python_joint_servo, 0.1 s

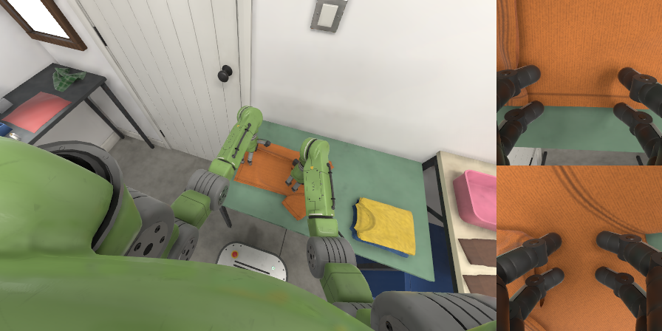R joints -16 -9 46 65 135 127 4, 477 -83 816, 0 0 -100, -84 54 0, 29, tips 18 -22 146, 18 23 146, -18 23 147, -18 -23 147. L joints -5 2 51 40 38 -115 43, 551 160 815, 0 0 -100, -100 0 0, 66, tips 18 41 147, 18 -41 146, -18 -42 147, -18 41 147. Torso joints 736. Base. Camera 97 20 1565, 46 15 -87, 30 -95 0
right.servo_j([-0.283, -0.150, 0.795, 1.128, 2.354, 2.214, 0.073])
right.gripper.move(0.029)
right.move_thumb(0.018, -0.022, 0.146)
right.move_index(0.018, 0.023, 0.146)
right.move_middle(-0.018, 0.023, 0.147)
right.move_ring(-0.018, -0.023, 0.147)
left.servo_j([-0.079, 0.039, 0.898, 0.701, 0.667, -2.008, 0.749])
left.gripper.move(0.066)
left.move_thumb(0.018, 0.041, 0.147)
left.move_index(0.018, -0.041, 0.146)
left.move_middle(-0.018, -0.042, 0.147)
left.move_ring(-0.018, 0.041, 0.147)
torso.move(0.736)
base.move(0.000, 0.000, 0.000)

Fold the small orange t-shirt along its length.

right.servo_j([-0.284, -0.193, 0.827, 1.158, 2.333, 2.246, 0.054])
right.move_thumb(0.018, -0.023, 0.146)
right.move_index(0.018, 0.023, 0.147)
left.servo_j([-0.080, -0.008, 0.945, 0.725, 0.685, -2.041, 0.769])
left.gripper.move(0.044)
left.move_thumb(0.018, 0.029, 0.147)
left.move_index(0.018, -0.029, 0.146)
left.move_middle(-0.018, -0.029, 0.147)
left.move_ring(-0.018, 0.029, 0.147)
